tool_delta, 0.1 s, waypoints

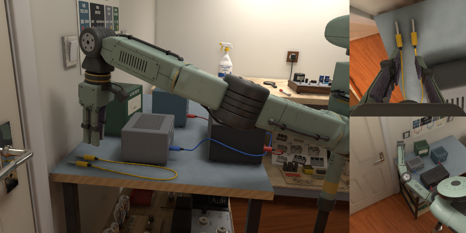R -200 298 725, -8 100 3, 34 0 94, 28. Base. Camera 386, 1 31 95, 100 -4 0

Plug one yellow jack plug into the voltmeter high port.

R523521514500501502500 B500500500
